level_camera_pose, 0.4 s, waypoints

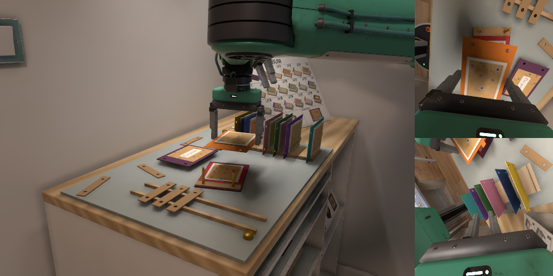R 189 124 1001, 29 85 -44, -52 52 67, 22. L 71 234 782, 0 100 0, -92 0 40, 104. Base. Camera 335, 0 29 96, 100 0 0
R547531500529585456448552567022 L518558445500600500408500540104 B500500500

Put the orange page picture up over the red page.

R544535504524592470437539567022 L512562445500600500403500525098
